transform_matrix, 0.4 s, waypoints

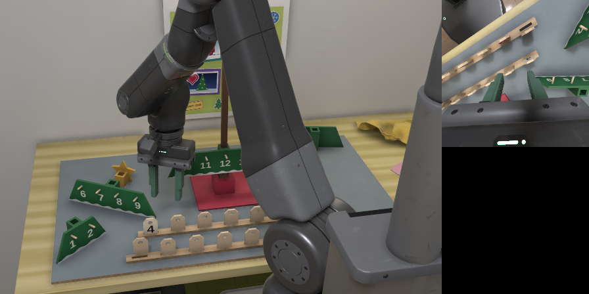R 422 189 122, -11 5 -99, 42 91 0, 42. Base. Camera -545 274 838, 83 -17 -53, -19 -98 1
matrix: -0.901 0.420 -0.112 0.422 0.417 0.908 0.047 0.189 0.121 -0.005 -0.993 0.122; gripper: 0.042
base: 0.000 0.000 0.000

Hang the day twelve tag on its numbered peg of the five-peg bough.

matrix: -0.934 -0.002 -0.357 0.372 -0.001 1.000 -0.001 0.196 0.357 0.000 -0.934 0.069
